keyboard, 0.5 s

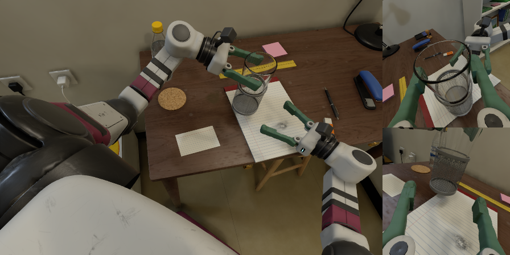R 242 506 321, -69 12 71, 72 0 70, 100. L 166 402 395, 93 30 -21, -21 -1 -98, 77. Camera 604, 0 87 50, 100 0 0

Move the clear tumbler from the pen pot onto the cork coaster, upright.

R> a50 f8 w50 L> x17
